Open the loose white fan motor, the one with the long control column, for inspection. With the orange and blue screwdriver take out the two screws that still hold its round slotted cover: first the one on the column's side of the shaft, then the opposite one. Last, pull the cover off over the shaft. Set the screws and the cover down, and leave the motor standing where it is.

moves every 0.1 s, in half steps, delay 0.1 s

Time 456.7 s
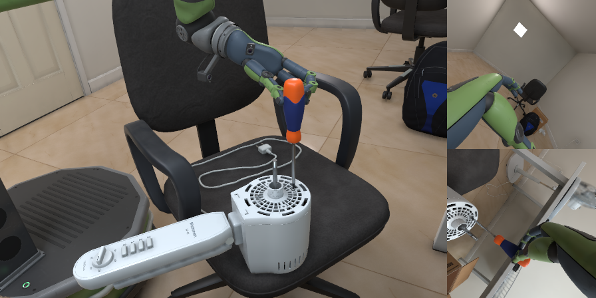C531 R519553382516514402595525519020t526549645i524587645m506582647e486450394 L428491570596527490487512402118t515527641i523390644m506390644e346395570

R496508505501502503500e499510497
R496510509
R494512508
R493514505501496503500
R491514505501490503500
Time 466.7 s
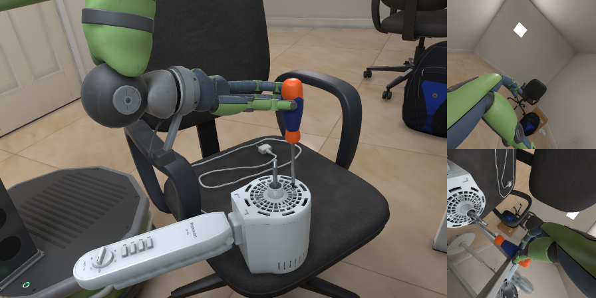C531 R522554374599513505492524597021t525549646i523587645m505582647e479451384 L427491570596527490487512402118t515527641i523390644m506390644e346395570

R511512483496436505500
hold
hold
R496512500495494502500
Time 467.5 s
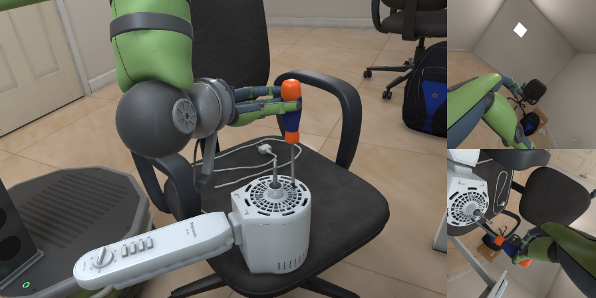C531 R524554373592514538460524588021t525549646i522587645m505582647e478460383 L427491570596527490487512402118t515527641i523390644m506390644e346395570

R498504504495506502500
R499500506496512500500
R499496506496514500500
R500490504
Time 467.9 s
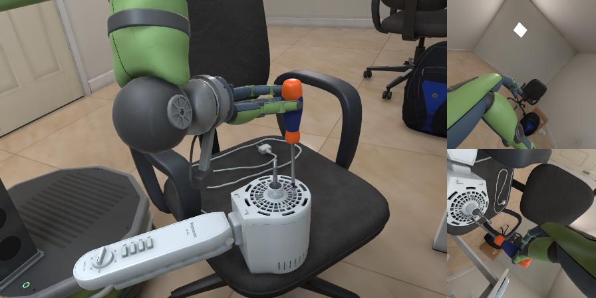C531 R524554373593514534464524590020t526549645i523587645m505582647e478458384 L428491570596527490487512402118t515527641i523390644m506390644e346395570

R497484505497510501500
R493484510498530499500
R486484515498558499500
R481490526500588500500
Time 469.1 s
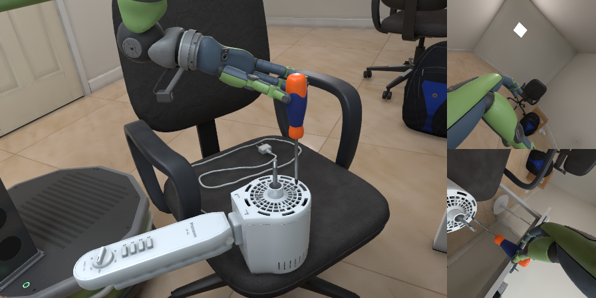C531 R520551378562514423573525563020t527549645i524587645m506582647e482441390 L428491570596527490487512402118t515527641i523390644m506390644e346395570

R513498529500600500500e533528543
R516502526500600500500e529538536
R518502522500594500500
R512506517
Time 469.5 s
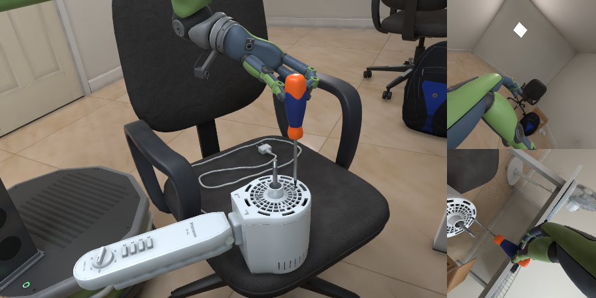C531 R519551381513514402595526516020t527549645i524587645m506582647e486445396 L428491570596527490487512402118t515527641i523390644m506390644e346395570

R503506508503530499500
R496506503501504498500
R496504498501494498500
R496504498
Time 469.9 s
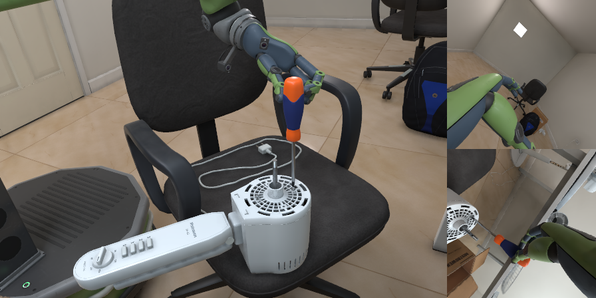C531 R519553383494515401597526498020t527549645i524587645m506582647e489449398 L428491570596527490487512402118t515527641i523390644m506390644e346395570

R498504499
hold
hold
R496502498502494501500
R495502497502488501500
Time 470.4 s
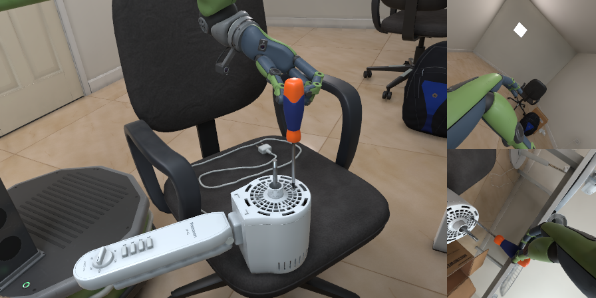C531 R519553383496515401597525500020t527549645i524587645m506582647e489450399 L427491570596527490487512402118t515527641i523390644m506390644e346395570

R493504496502482501500
R490506497502478501500
R489508499502478501500e493500488
R488510501502478501500
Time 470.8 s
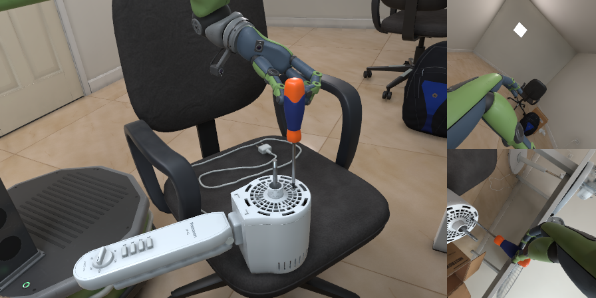C531 R519553383504515401596525508020t527549645i524587645m506582647e488449398 L428491570596527490487512402118t515527641i523390644m506390644e346395570

R487512498502470501500
R485514495501460503500
R480512486501442503500e485494480
R477512480501428503500e482488473
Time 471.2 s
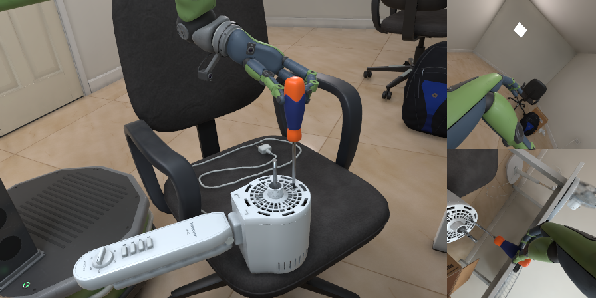C531 R519554383519515403594524522021t525549646i523587645m505582647e487448397 L428491570596527490487512402118t515527641i523390644m506390644e346395570

R476512473500418504500e476486466
R477510469500412504500e475486465
R480510468500410504500e472488462
R484510465499410506500
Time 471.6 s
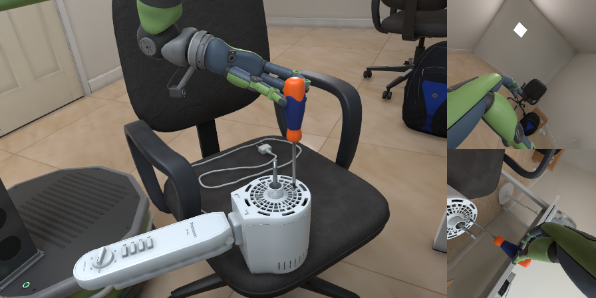C531 R519554380556514418578524557021t525549646i523587645m505582647e484446392 L427492570596527490487512402118t515527641i523390644m506390644e346395570

R488510465499408506500
R492510467499408506500
R494510466499408506500
R499510466497408505500
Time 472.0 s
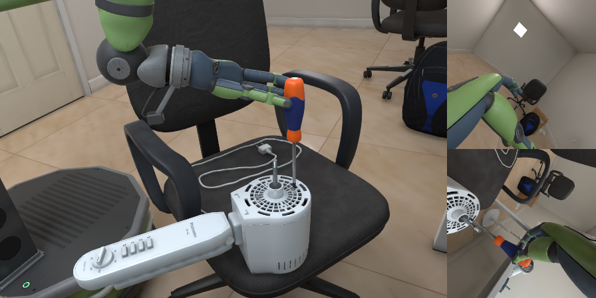C531 R520554377587514453543524587021t525549646i523587645m505582647e480445387 L427491570596527490487512402118t515527641i523390644m506390644e346395570

R503510466496408505500
R509510469496408505500
R511512472496408505500
R514512476496414505500
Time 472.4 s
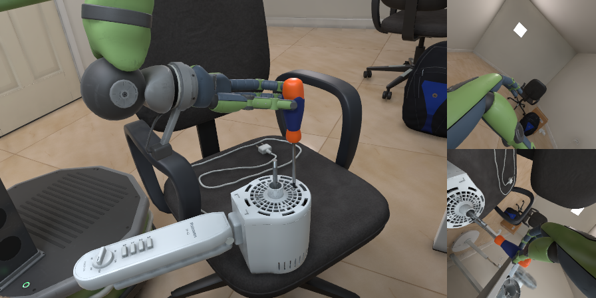C531 R522554374599513499498524597021t525549645i523587645m505582647e479450384 L427491570596527490487512402118t515527641i523390644m506390644e346395570

R508512484496436505500
hold
hold
hold
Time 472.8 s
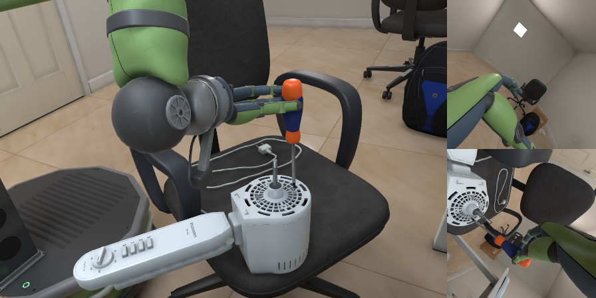C531 R524554373592514536462524589021t525549645i522587645m505582647e478459383 L427491570596527490487512402118t515527641i523390644m506390644e346395570

hold
hold
R499508502495502502500
R500504504495506502500
R502500505496510500500
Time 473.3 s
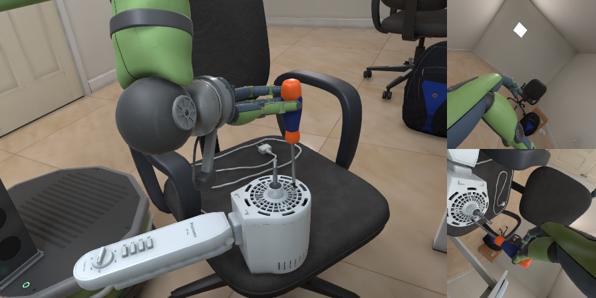C531 R524554373592515537460524589021t525549645i522587645m505582647e478459383 L427491570596527490487512402118t515527641i523390644m506390644e346395570

R499496506497512501500
R499490506497510501500
R497484505497510501500
R493482510498530499500
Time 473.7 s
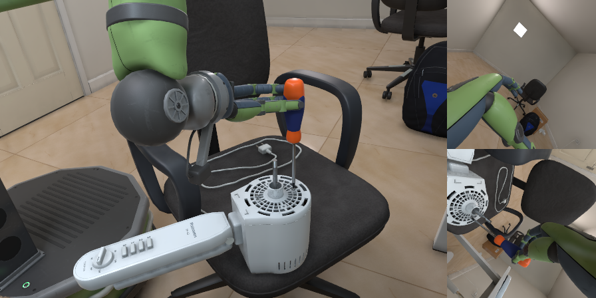C531 R524553374594516531466525591020t527549645i523587645m505582647e479456384 L428491569596527490487512402118t515527641i523390644m506390644e346395570

R486484515498558499500
R481490524500588500500
R479494530500608500500
R481498535500612500500
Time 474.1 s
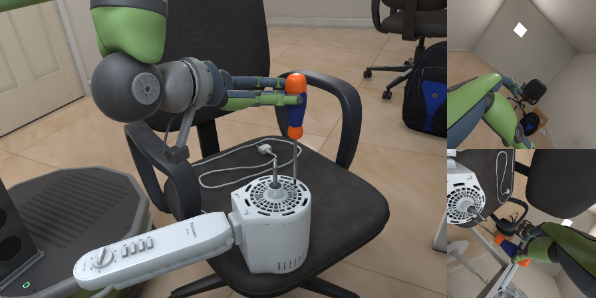C531 R524551374599515506490526596020t527549645i524587645m506582647e479447385 L428491570596527490487512402118t515527641i523390644m506390644e346395570

R482500536499610502500e505464513
R487500536501606503500e508480515
R492500534501602503500e515492520
R498500532502600501500e524506529
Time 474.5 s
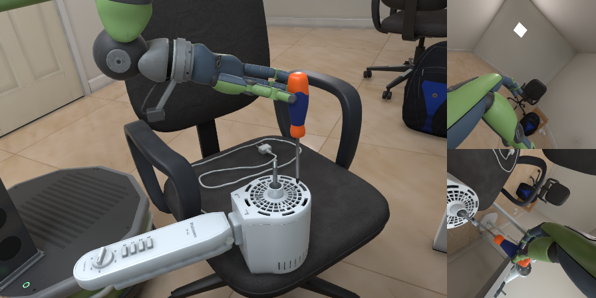C531 R521551377584515448547525584020t527549645i524587645m506582647e480440388 L428491570596527490487512402118t515527641i523390644m506390644e346395570

R503500530502598501500e529514536
R506498529500600500500e532522540
R511498528500600500500e533526543
R516500526500600500500e530536539
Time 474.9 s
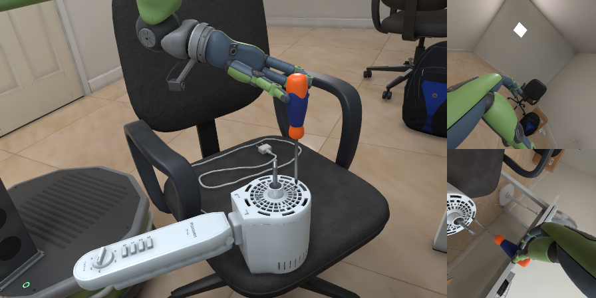C531 R520551379545516412584525548020t527549645i524587645m506582647e484442393 L428491570596527490487512402118t515527641i523390644m506390644e346395570

R517504524500594500500e527540536
R512504517501566498500
R505506509503534499500
R497506501500506500500
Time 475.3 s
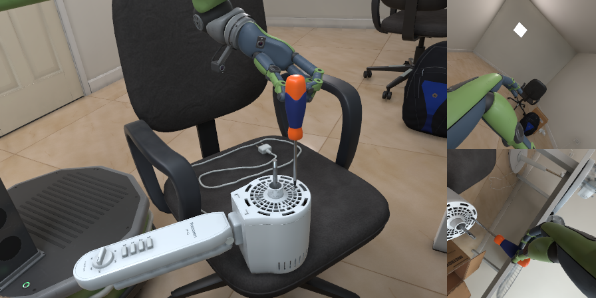C531 R520552382497516401597526502020t527549645i524587645m506582647e488447399 L428491570596527490487512402118t515527641i523390644m506390644e346395570

R495506497500496500500
R496504498500494500500
R498504499
hold
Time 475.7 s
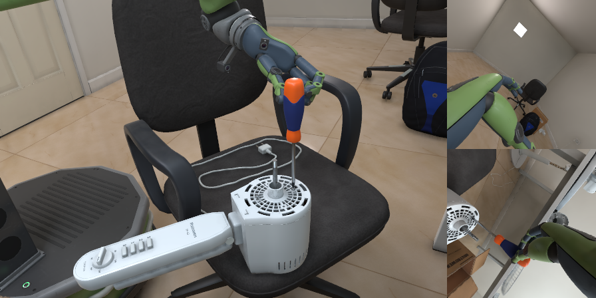C531 R519553383495516401597526499020t527549645i524587645m506582647e489448399 L427491570596527490487512402118t515527641i523390644m506390644e346395570

hold
hold
R496502500500494500500
R494502499500488500500
R491504500500480500500
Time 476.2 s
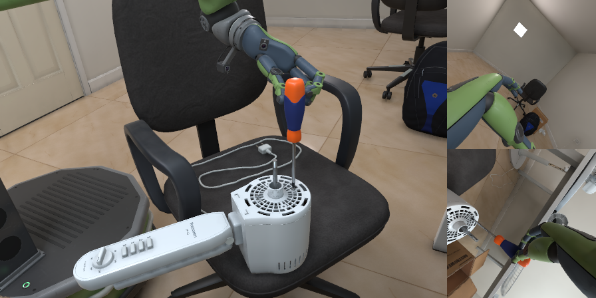C531 R520553383496516401597526500020t527549645i524587645m506582647e489449399 L427491570596527490487512402118t515527641i523390644m506390644e346395570

R490504497502478501500
R489508499502478501500e494502490
R489510499502476501500
R487512500501470503500
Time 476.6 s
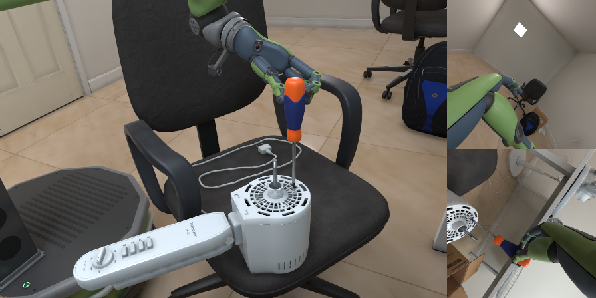C531 R519553383507516401596525511020t527549645i524587645m506582647e489448399 L428491570596527490487512402118t515527641i523390644m506390644e346395570

R484512497501458503500
R479512488501442503500e487494480
R477512478501428503500e481490471
R476510471501418503500e476488464
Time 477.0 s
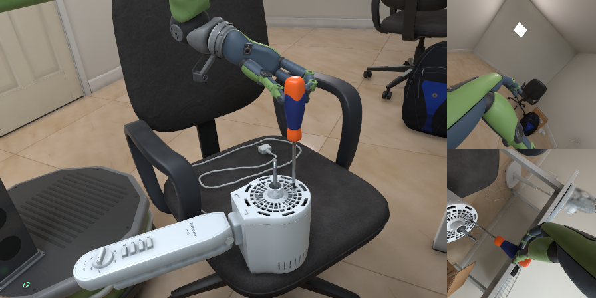C531 R519554383526515405592525529021t525549646i523587645m505582647e488447397 L428492570596527490487512402118t515527641i523390644m506390644e346395570

R479510470500412504500e474488463
R480510468500410504500e474490463
R484510468499410506500e475494465
R487510467499408506500
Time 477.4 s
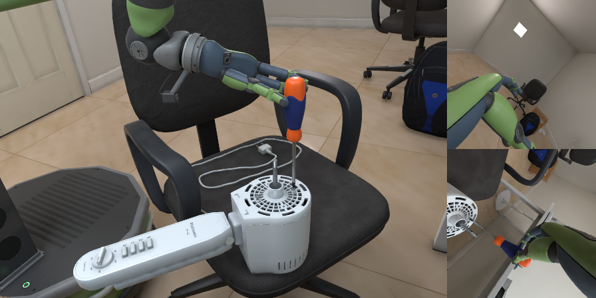C531 R519554379565514425571524566021t525549645i523587645m505582647e484445391 L427492570596527490487512402118t515527641i523390644m506390644e346395570

R492510467499408506500
R496510467499408506500
R499510466497408505500
R503510466497408505500
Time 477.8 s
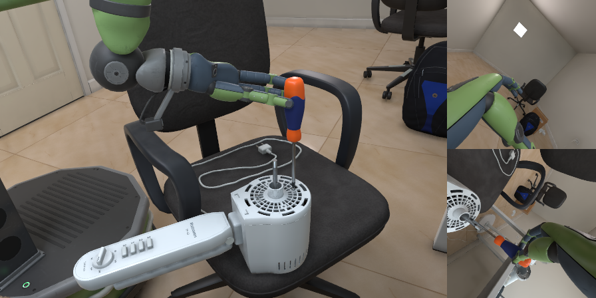C531 R521554377592514464532524592021t525549645i523587645m505582647e480445387 L427491570596527490487512402118t515527641i523390644m506390644e346395570

R507510468496408505500
R511512472496408505500
R512512475496414505500
R508512484496436505500
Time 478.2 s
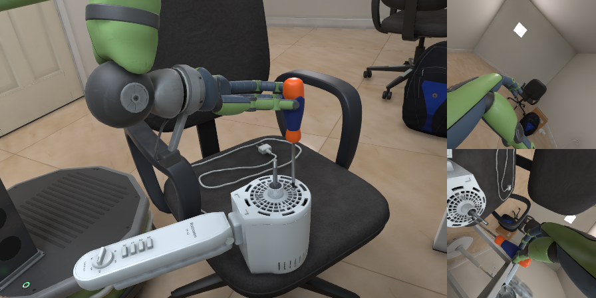C531 R523554374598514511486525596021t526549645i522587645m505582647e479452385 L427491570596527490487512402118t515527641i523390644m506390644e346395570

hold
hold
hold
hold
